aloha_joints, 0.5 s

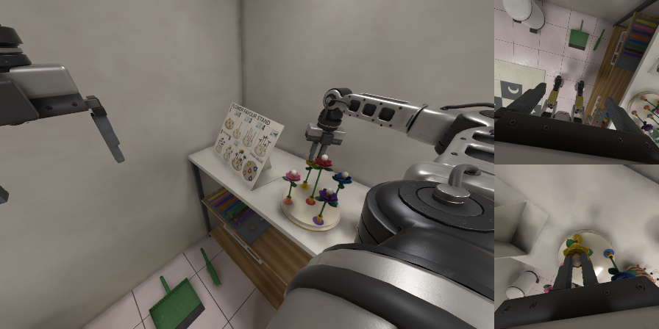R joints 79 103 -79 88 -84 87 38, 289 -603 176, 7 4 -100, -80 -59 -8, 17. L joints 125 9 -95 80 124 -96 71, 403 -14 370, 0 0 -100, 0 -100 0, 110. Torso joints 414. Base. Head -45 35. Camera 102 -62 504, 58 -58 -57, -71 -71 0
[2.179, 0.160, -1.667, 1.394, 2.162, -1.682, 1.239, 1.00, 1.387, 1.806, -1.384, 1.532, -1.470, 1.522, 0.665, 0.16, 0.414, 0.000, 0.000, 0.000, -0.785, 0.609]

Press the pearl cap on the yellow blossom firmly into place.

[2.180, 0.160, -1.666, 1.395, 2.162, -1.682, 1.240, 1.00, 1.372, 1.742, -1.344, 1.528, -1.538, 1.601, 0.724, 0.00, 0.414, 0.000, 0.000, 0.000, -0.785, 0.609]
